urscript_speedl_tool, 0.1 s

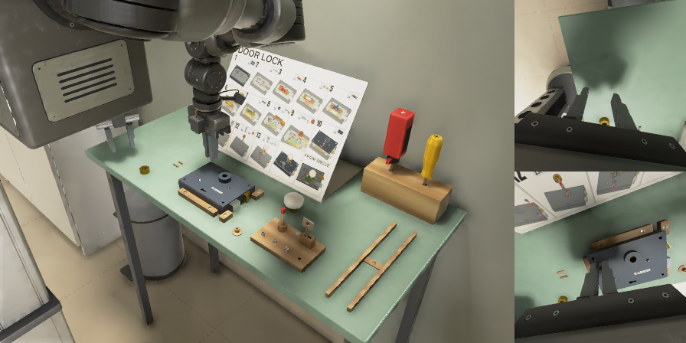R -119 584 918, 0 100 -1, 68 0 -74, 8. L -375 613 1008, 0 100 0, 89 0 47, 41. Base. Camera 659, 0 57 82, 100 0 0

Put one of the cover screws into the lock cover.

speedl(in_tool([0.004, -0.030, 0.026, 0.00, 0.00, 0.00]), a=5) # right
rq_move(254) # right
speedl(in_tool([0.010, -0.004, 0.007, 0.00, 0.00, 0.00]), a=5) # left
rq_move(159) # left
set_base([0.000, 0.000, 0.00])
